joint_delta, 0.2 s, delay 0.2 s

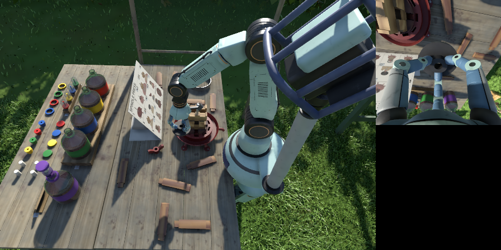R joints 10 1 131 3 45 -81, 312 -49 291, -5 3 -100, 36 93 1, 29, tips 0 -22 145, 20 12 145, -20 11 145. Torso joints 300. Base. Camera 290 618 1165, -1 -61 -79, -100 -2 3

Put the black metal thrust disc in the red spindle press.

R679460491510556351485t500521489i472485483m527485483 B500500500
